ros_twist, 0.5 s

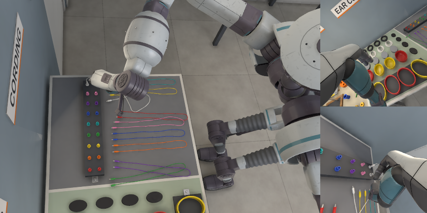R 766 -155 67, -15 -34 -93, 86 -51 5, 2, tips 24 42 133, 27 75 135, 9 55 92. L 436 518 253, 0 0 -100, -100 0 0, 119, tips 21 14 152, 30 -130 154, 6 -130 154. Base. Camera 805 437 1068, -22 -44 -87, -98 11 19

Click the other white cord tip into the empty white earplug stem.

right_twist: {linear: {x: -0.090, y: 0.035, z: -0.012}, angular: {x: 0.59, y: -0.82, z: -1.15}}
right_gripper: {position: 0.002}
right_thumb: {thumb_x: 0.000, thumb_y: 0.000, thumb_z: 0.000}
right_index: {index_x: 0.000, index_y: 0.000, index_z: 0.000}
right_middle: {middle_x: 0.000, middle_y: 0.000, middle_z: 0.000}
left_twist: {linear: {x: 0.000, y: 0.000, z: 0.000}, angular: {x: 0.00, y: 0.00, z: 0.00}}
left_gripper: {position: 0.119}
left_thumb: {thumb_x: 0.000, thumb_y: 0.000, thumb_z: 0.000}
left_index: {index_x: 0.000, index_y: 0.000, index_z: 0.000}
left_middle: {middle_x: 0.000, middle_y: 0.000, middle_z: 0.000}
cmd_vel: {linear: {x: 0.000, y: 0.000}, angular: {z: 0.000}}
